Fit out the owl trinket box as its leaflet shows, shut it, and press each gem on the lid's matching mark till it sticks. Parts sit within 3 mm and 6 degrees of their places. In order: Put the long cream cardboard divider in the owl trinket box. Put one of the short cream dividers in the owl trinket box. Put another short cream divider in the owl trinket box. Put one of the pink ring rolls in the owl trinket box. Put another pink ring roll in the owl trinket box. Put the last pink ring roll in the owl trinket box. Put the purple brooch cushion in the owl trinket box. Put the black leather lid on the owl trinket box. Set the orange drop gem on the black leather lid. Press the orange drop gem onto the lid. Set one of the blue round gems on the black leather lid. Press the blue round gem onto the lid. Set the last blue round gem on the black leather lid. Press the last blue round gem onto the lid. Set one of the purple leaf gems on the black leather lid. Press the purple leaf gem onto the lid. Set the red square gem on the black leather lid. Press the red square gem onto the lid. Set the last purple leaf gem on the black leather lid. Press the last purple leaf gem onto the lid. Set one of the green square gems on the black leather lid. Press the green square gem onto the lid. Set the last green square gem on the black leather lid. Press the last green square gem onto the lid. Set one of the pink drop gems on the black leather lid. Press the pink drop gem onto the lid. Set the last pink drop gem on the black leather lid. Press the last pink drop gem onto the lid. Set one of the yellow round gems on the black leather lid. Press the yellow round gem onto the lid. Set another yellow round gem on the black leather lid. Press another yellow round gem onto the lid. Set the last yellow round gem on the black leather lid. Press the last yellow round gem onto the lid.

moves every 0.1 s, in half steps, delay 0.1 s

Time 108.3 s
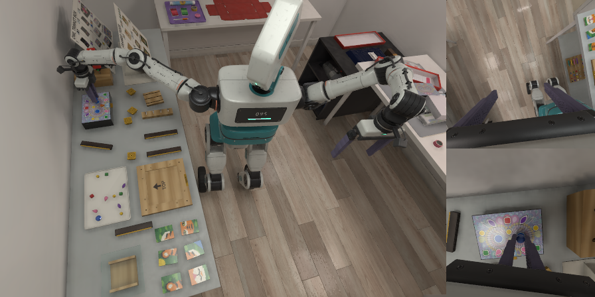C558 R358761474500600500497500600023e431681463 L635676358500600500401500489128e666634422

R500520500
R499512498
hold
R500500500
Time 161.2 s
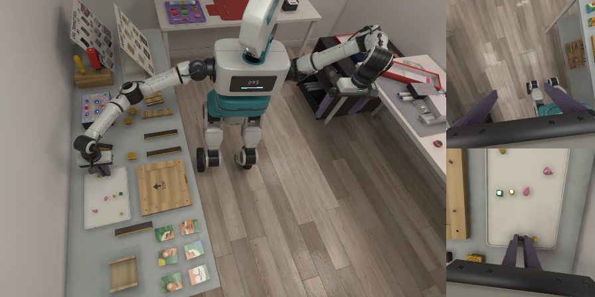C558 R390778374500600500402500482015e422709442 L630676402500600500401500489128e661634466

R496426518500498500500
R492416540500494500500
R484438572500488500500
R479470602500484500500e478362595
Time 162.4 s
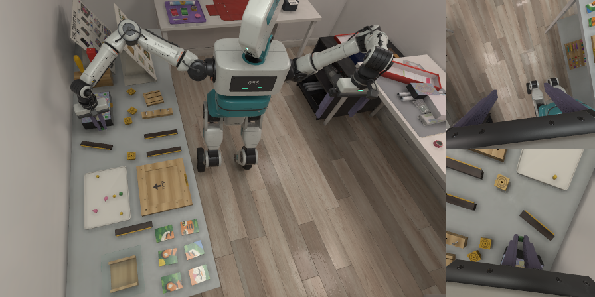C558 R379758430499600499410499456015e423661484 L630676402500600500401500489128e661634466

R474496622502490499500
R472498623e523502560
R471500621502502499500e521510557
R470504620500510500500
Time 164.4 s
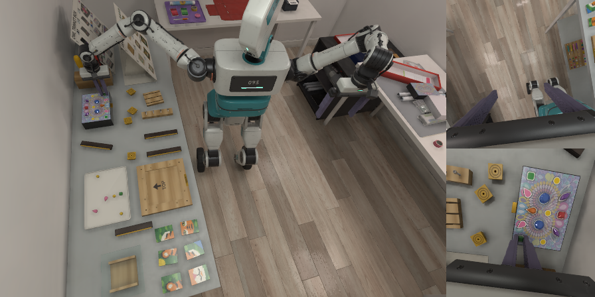C558 R365765488500600500404500472015e430666507 L630676402500600500401500489128e661634466

hold
R500500500500500500507
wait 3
R500498500
R500490500
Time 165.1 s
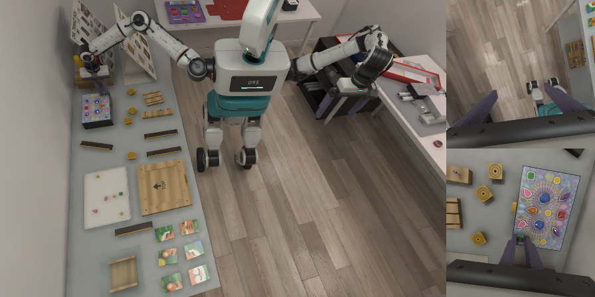C558 R365765488500600500404500472022e430666507 L630676402500600500401500489128e661634466

R500480500
R495482498
R487490498
R484498495
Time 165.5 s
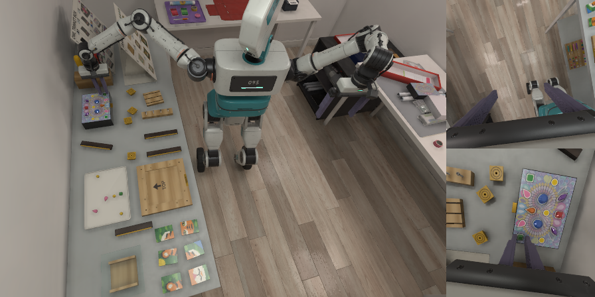C558 R364762488500600500404500472022e431665507 L630676402500600500401500489128e661634466

R483504493
R488506495
R496508500
R498512501
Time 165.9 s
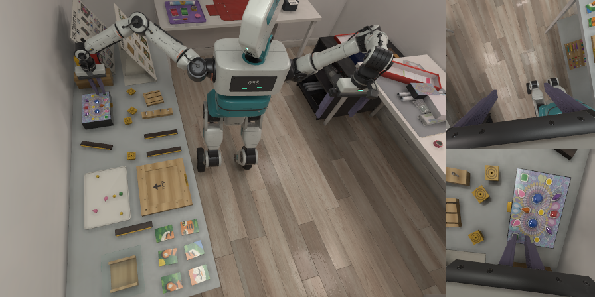C558 R361762487500600500404500472022e428667505 L630676402500600500401500489128e661634466

R500514500
R500512500
hold
hold
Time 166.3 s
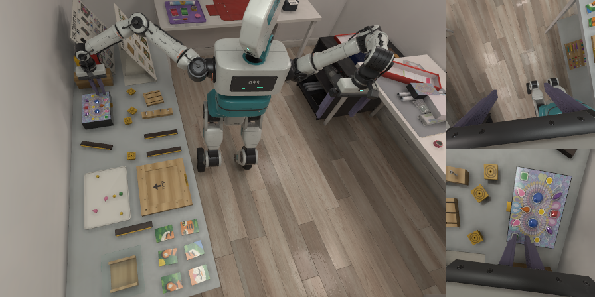C558 R361763487500600500404500472022e428667505 L631676402500600500401500489128e661634466

R500482500
R503458492500498500500
R515458456498486501500
R531478413500474500500
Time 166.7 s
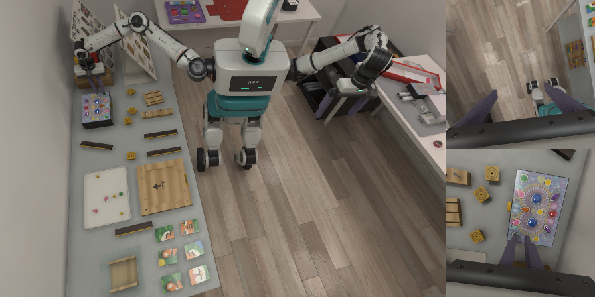C558 R361759487500600500404500471022e429665505 L630676402500600500401500489128e661634466

R537496390500468500500
R539504382500464500500
R541504381500464500500e488496468
R544504382500464500500
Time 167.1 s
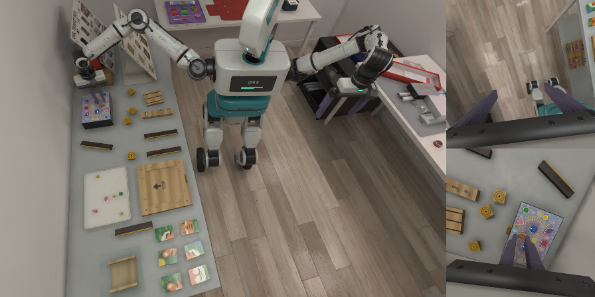C558 R368757465499600500413500450022e429660499 L630676402500600500401500489128e661634466

R542504383499464498500
R539506382499464498500
R539506382499464498500
R541504381498466501500
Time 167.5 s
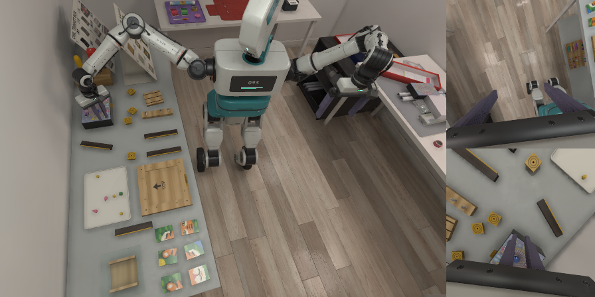C558 R378758439500600501431500428022e424661490 L630676402500600500401500489128e661634466

R542504383498466501500
R542506383499464498500
R539506382499464498500
R539506382498464501500e478574432
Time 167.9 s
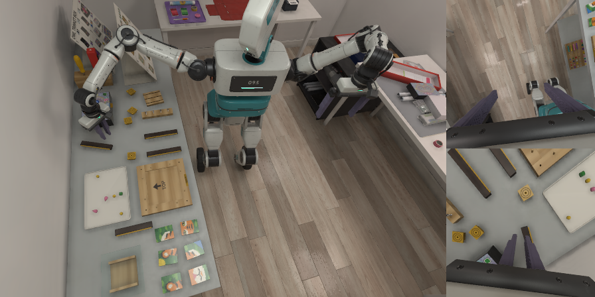C558 R387758413500600501452500412022e419668476 L630676402500600500401500489128e661634466

R540504384498464501500
R541504381498464501500
R539506382498466501500
R539506382498466501500
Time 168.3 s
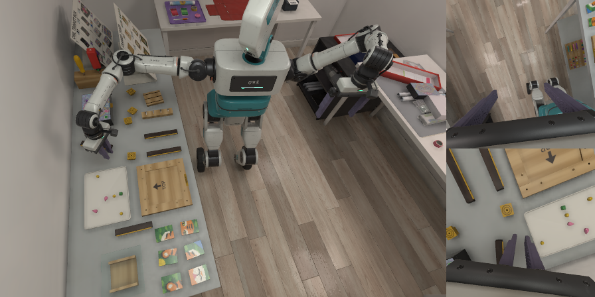C558 R396759387500600500479500402022e416687459 L630676402500600500401500489128e661634466

R539506382500464500500
R539508382499464503500
R536518397499468503500
R527528418499476503500
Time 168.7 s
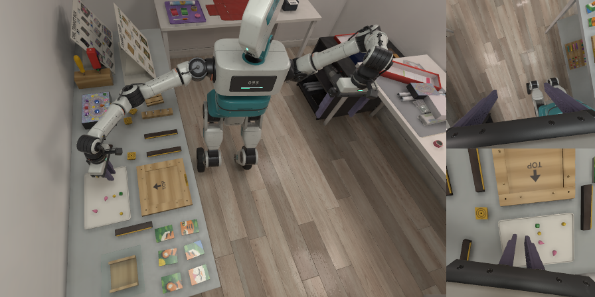C558 R405761361501600500505500400022e426707432 L630676402500600500401500489128e661634466

R511538453497486504500
R500540482
R494526497
hold
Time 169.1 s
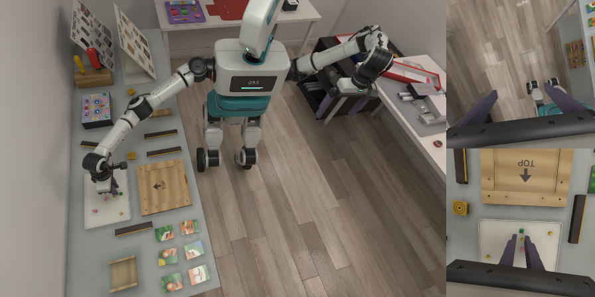C558 R409769350500600501517500401022e435708420 L630676402500600500401500489128e661634466

R498500501
hold
hold
hold
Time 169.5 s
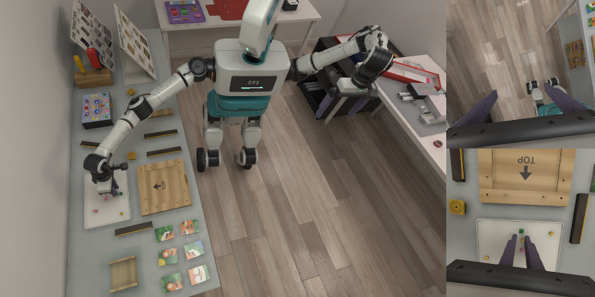C558 R409770350500600500517500401022e434709420 L630676402500600500401500489128e661634466

hold
R510516502500500500503
R519534501
R516540501
R509534500
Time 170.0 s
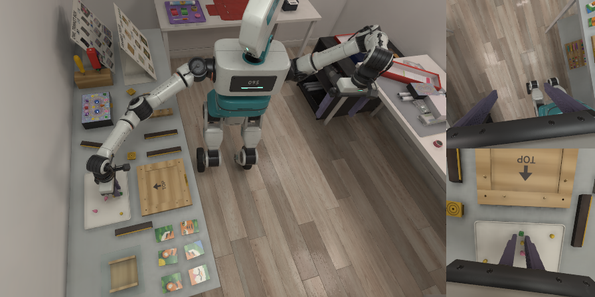C558 R411773350500600500517500401022e434710422 L630676402500600500401500489128e661634466

R504520498
R500508500
hold
hold
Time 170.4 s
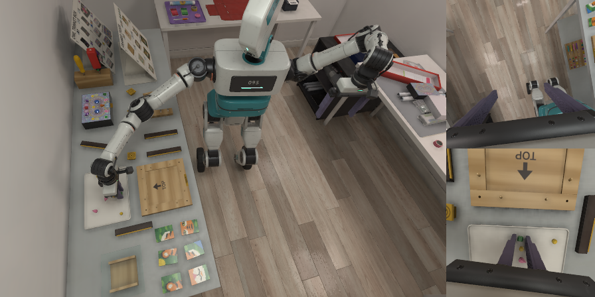C558 R412778350500600500517500401025e434712422 L630676402500600500401500489128e661634466

hold
hold
R500500500500500500488
hold
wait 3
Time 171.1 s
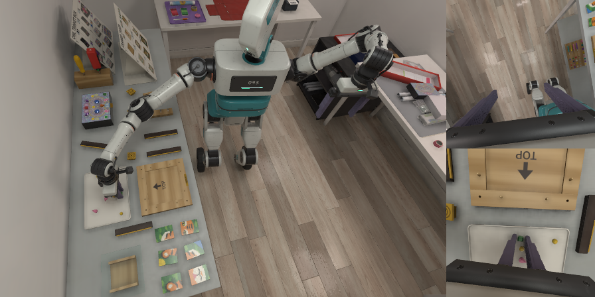C558 R412778350500600500517500401015e434712422 L630676402500600500401500489128e661634466

hold
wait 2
R500474500
R499448503500502500500
R492424520500508500500
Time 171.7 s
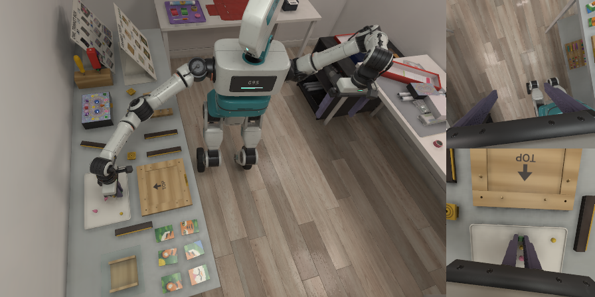C558 R412775350500600500516500401015e434712422 L630676402500600500401500489128e661634466

R486418541500516500500
R472444576500532500500
R459478607502544499500
R455494621501550497500
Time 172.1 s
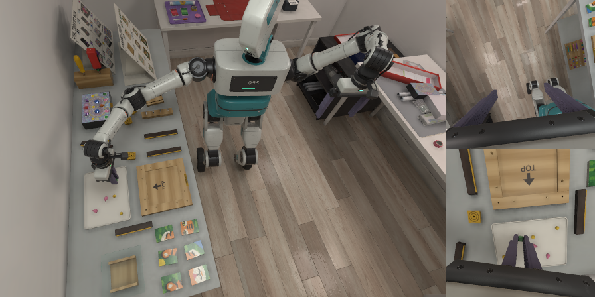C558 R407761362499600499498499400015e426707432 L630676402500600500401500489128e661634466

R458496622501550497500
R460494621501550497500
R460496621501552497500e499358596
R458498622501552497500e514386583
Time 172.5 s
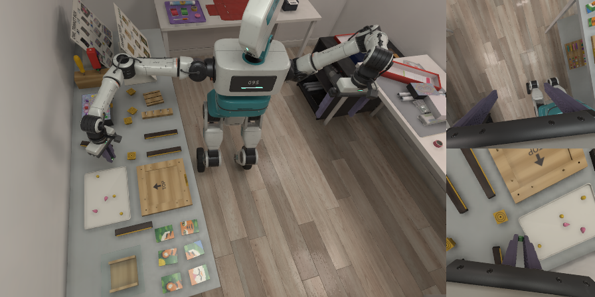C558 R398760389499600500462499408015e416686459 L630676402500600500401500489128e661634466

R456500623499552498500e521412575
R453498622499552498500e525432568
R455498621501550497500e524450562
R455498621502550499500e524462558
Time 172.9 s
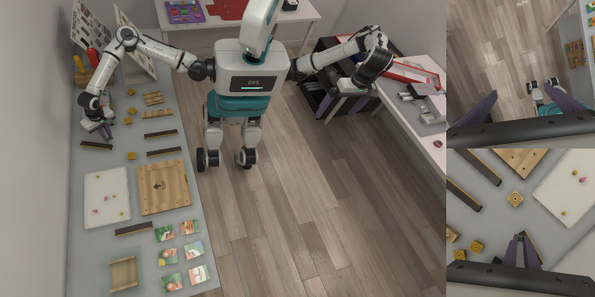C558 R388760416500600499429499430015e420665476 L630676402500600500401500489128e661634466

R457498620502550499500
R460498612502546499500
R464498598502540499500
R474500575502532499500
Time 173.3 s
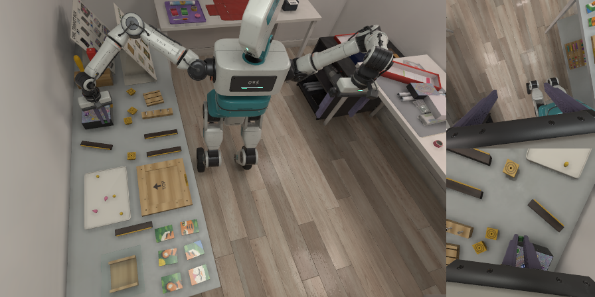C558 R379759441500600499408500460015e425658488 L630676402500600500401500489128e661634466

R481500551501522502500
R489500526501510502500
hold
hold
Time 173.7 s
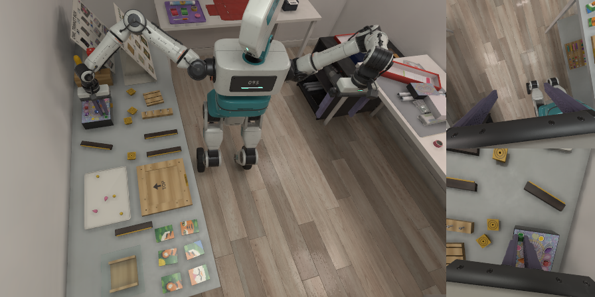C558 R375759450500600499404500473015e427657492 L630676402500600500401500489128e661634466

hold
hold
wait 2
R501500497
hold
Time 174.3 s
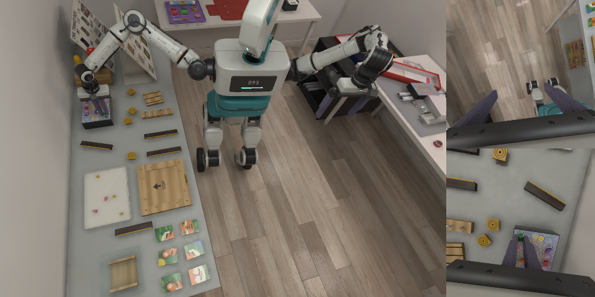C558 R375759450500600500404500472015e427657492 L630676402500600500401500489128e661634466

R500500500
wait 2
R500512500
R500524500
R500528500
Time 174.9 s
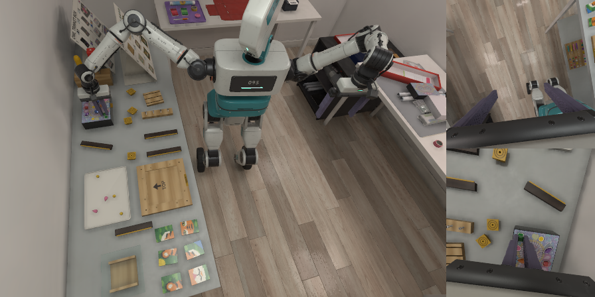C558 R376760450500600500404500472015e427657492 L630676402500600500401500489128e661634466

R500522500
R500512500
hold
hold
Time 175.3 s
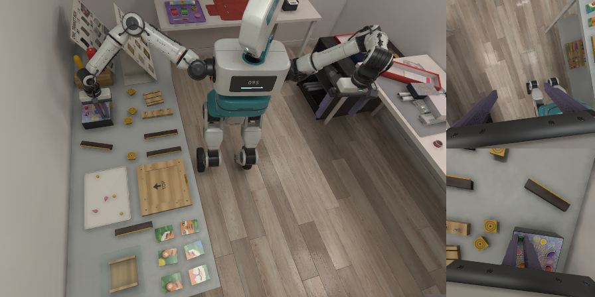C558 R376765450500600500404500472015e426659491 L630676402500600500401500489128e661634466

hold
R501500502500500500507
hold
hold
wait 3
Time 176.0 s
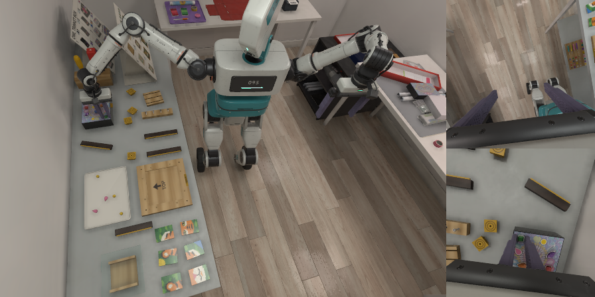C558 R376765450500600500404500472022e426659491 L630676402500600500401500489128e661634466

R500494500
R500482500
R495480498
R489486497
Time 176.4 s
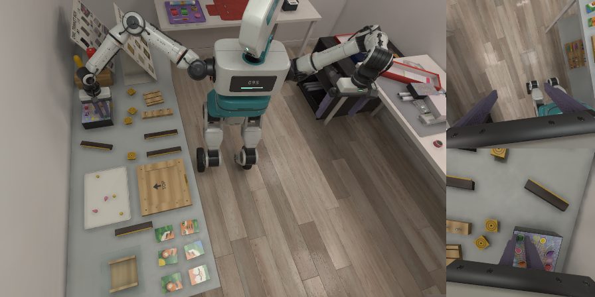C558 R375763450500600500404500472022e426658491 L630676402500600500401500489128e661634466

R486496494
R483502493
R486504494
R492508497
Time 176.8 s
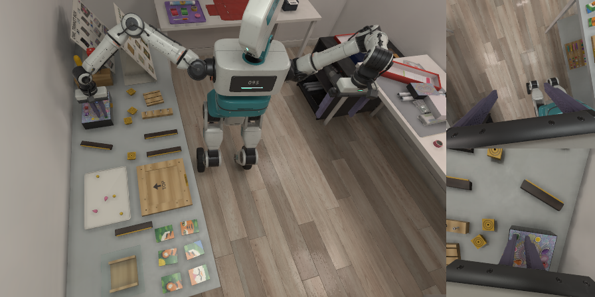C558 R372762449500600500404500472022e425659490 L630676402500600500401500489128e661634466

R498510501
R500512500
R500512500
hold
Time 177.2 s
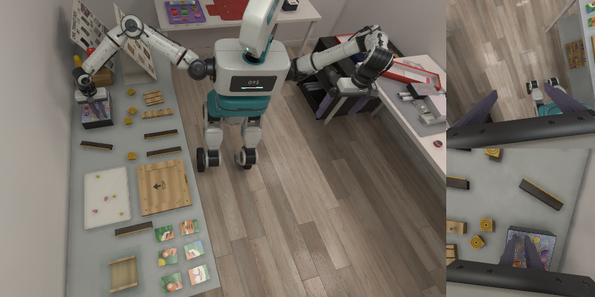C558 R372763449500600500404500473022e424660489 L631676402500600500401500489128e661634466

hold
R500488500
R503468492
R508470451
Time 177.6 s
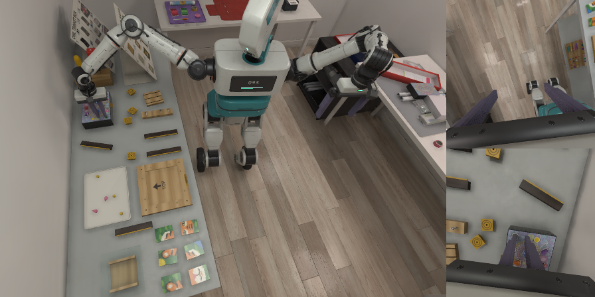C558 R372761449500600500404500473022e425660489 L630676402500600500401500489128e661634466

R516486406
R519500386
R517502387
R517500396
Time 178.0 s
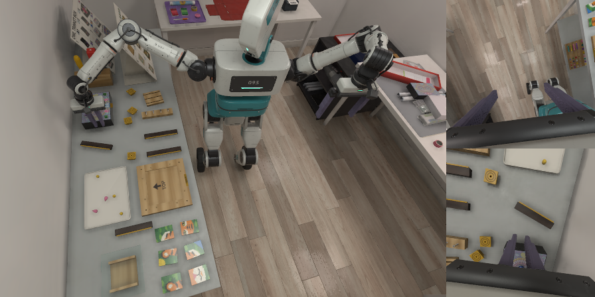C558 R375759429500600500404500472022e423660481 L630676402500600500401500489128e661634466

R516500410
R512502433
R508502455e492526484
R503500476e494518494
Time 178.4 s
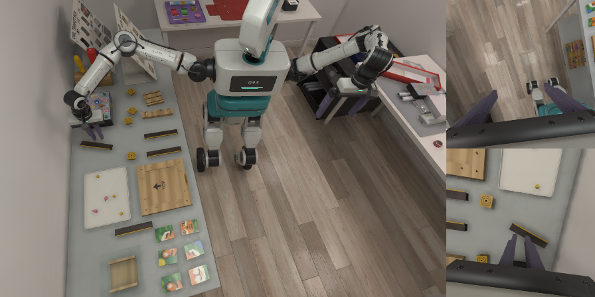C558 R378759411500600500404500473022e419667470 L630676402500600500401500489128e661634466

hold
hold
hold
B504500500
B515500500
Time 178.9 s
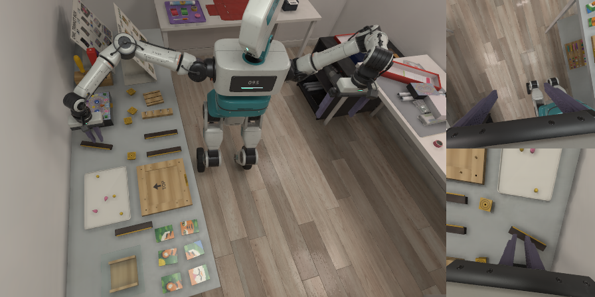C558 R378759409500600500404500473022e418669469 L630676402500600500401500489128e661634466

B530500499
B543500499
B552500498
B557500498
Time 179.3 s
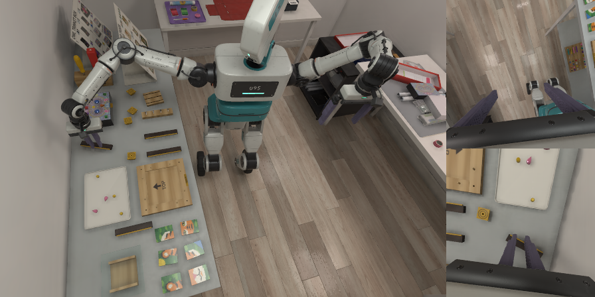C558 R379759398500600499404500473022e420669458 L631676391500600500401500489128e663634454

R500500500 B556500498
B550500499
B540500499
B526500499
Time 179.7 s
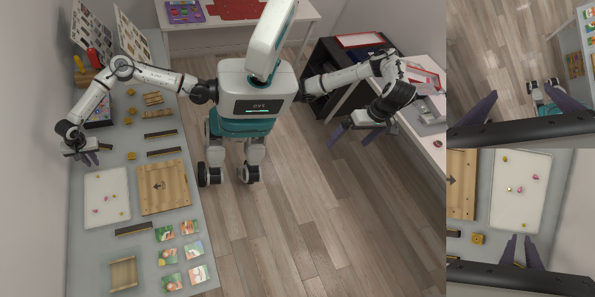C558 R382759375500600500404500473022e422669434 L634676365500600500401500489128e665634430

B511500500
hold
hold
hold
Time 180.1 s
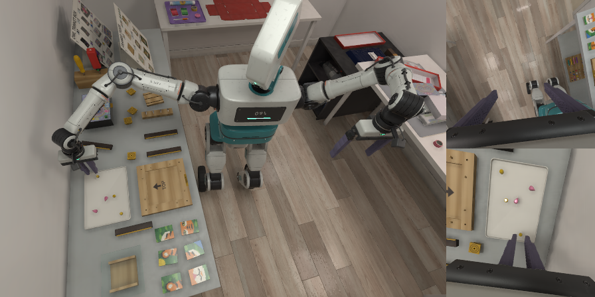C558 R382759368500600500404500473022e423669427 L634676359500600500401500490128e666634422

hold
hold
hold
R513502482500508500509
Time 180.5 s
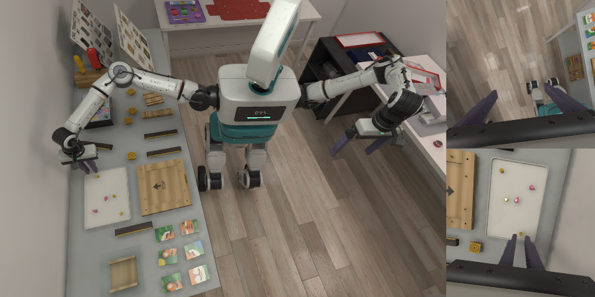C558 R382759368500600500404500473022e423669428 L634676359500600500401500490128e666634423

R529504462500518500500
R545508440500530500500
R553512426500536500500
R552526429500534500500
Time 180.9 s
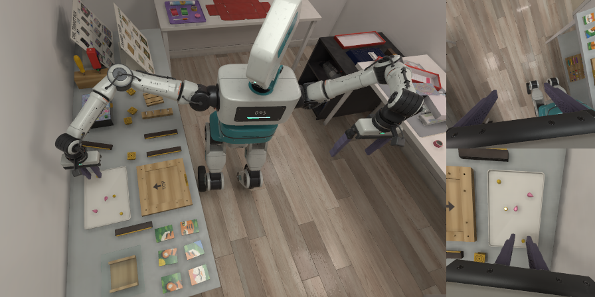C558 R388759360500600500401500486031e422671424 L634676359500600500401500490128e666634423

R543540441500528500500
R525544466500518500500
R508540489
R501522497
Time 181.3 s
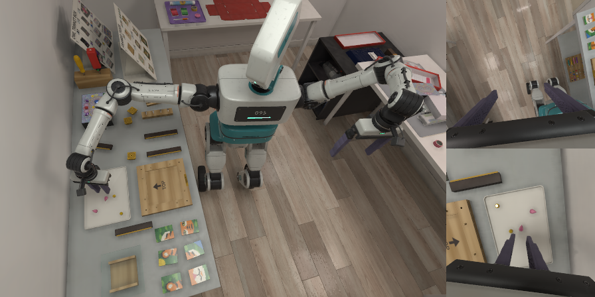C558 R397767348500600501400500507031e421682417 L634676359500600500401500490128e666634423

hold
R500500500
hold
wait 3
R499500503
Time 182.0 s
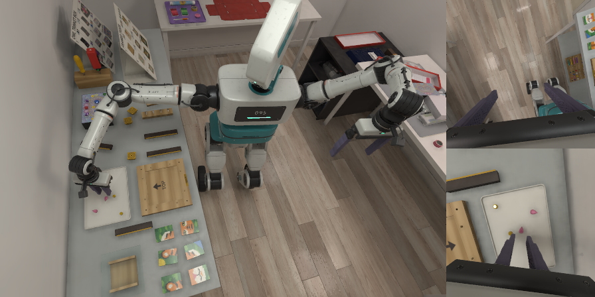C558 R397770348500600500400500507031e421683417 L634676359500600500401500490128e666634423

hold
hold
hold
R498516488500502500494
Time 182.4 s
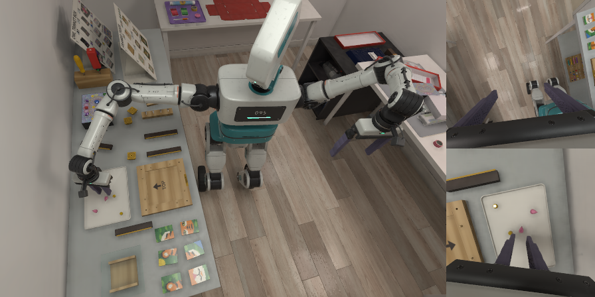C558 R397770348500600500400500507031e421683417 L634676359500600500401500490128e666634423

R498532479
R499542482500502500500
R500536491500502500500
R500520496
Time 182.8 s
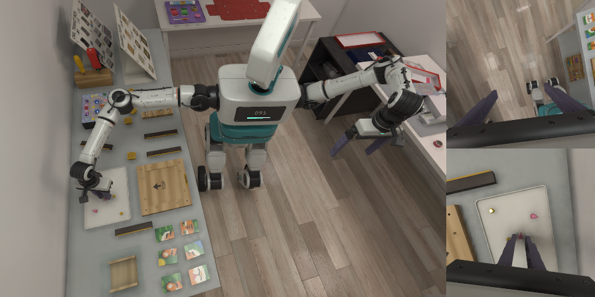C558 R397777345500600500400500509025e421691414 L634676359500600500401500490128e666634423

R499506498
hold
hold
hold
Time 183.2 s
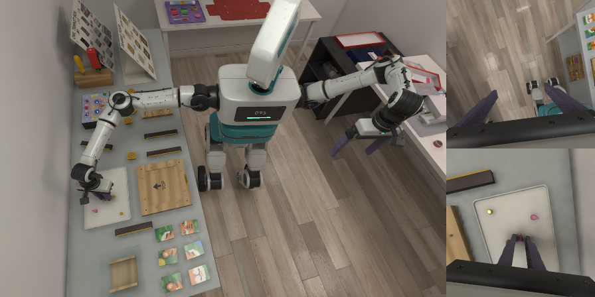C558 R397778345500600500400500509025e421694414 L634676359500600500401500490128e666634423

hold
R500500500500500500488
hold
hold
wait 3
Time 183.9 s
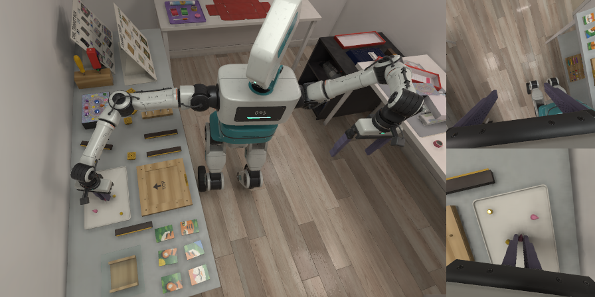C558 R397778345500600500400500509015e421694414 L634676359500600500401500490128e666634423

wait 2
R500476500
R499450503
R496426518500496500500
R494418540500488500500
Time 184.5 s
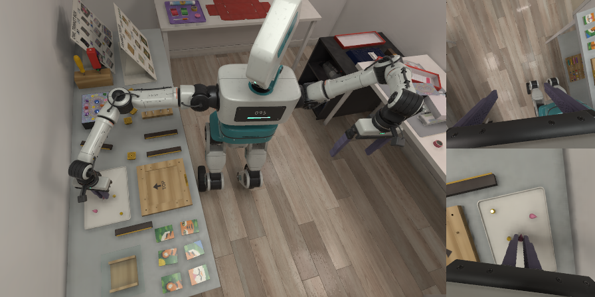C558 R397771345500600500400500508015e421691414 L634676359500600500401500490128e666634423

R488438575500478500500
R480470606499470498500
R475490622499466498500
R476496624502466499500
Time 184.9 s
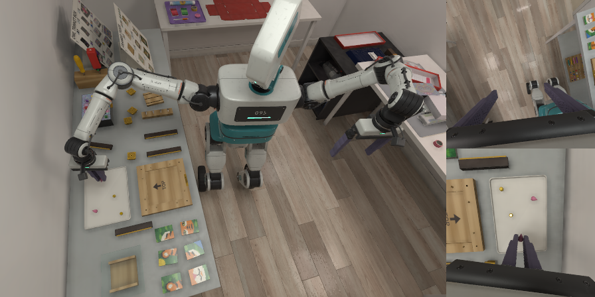C558 R393760364500600499400499490015e424667425 L635676359500600500401500490128e666634423

R476498624502466499500
R476498624502466499500
R476498624502466499500
R476498624502464499500
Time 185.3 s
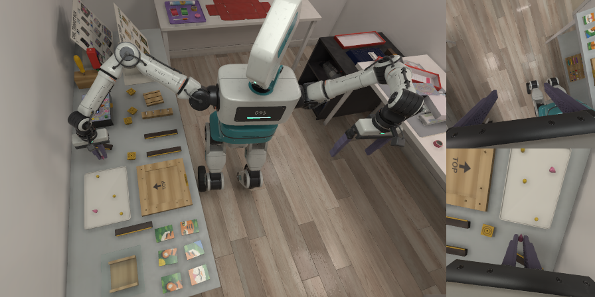C558 R388759391500600499406499465015e429657441 L634676359500600500401500490128e666634423

R478498623502464499500
R476498624502464499500
R475498622503464501500
R474500621503464501500
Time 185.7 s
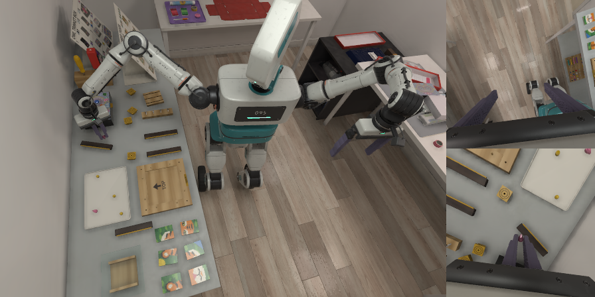C558 R383759418500600499419500441015e435656457 L634676359500600500401500490128e666634423

R472500622500464500500
R472500622500464500500
R472500613503466501500
R476502599503470501500
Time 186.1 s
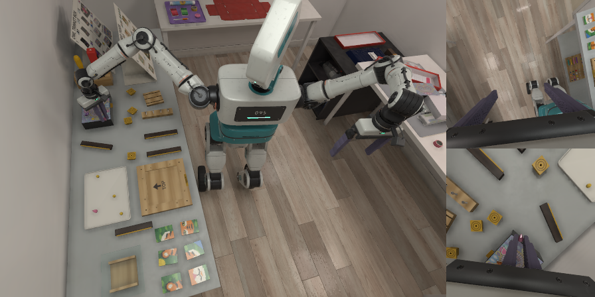C558 R377759445500600499438499421015e440661470 L634676359500600500401500490128e666634423

R482502576502478499500
R486500551503484501500
R493500524501492502500
hold
